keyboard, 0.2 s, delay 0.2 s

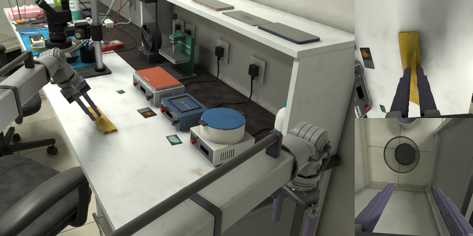R 259 636 624, 0 100 0, -46 0 89, 80. L -268 611 1107, 39 89 23, -77 45 -45, 12. Camera 1397, 0 49 87, 100 -1 0

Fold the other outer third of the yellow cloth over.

L> a14 r10 s9 i2 l3 z48
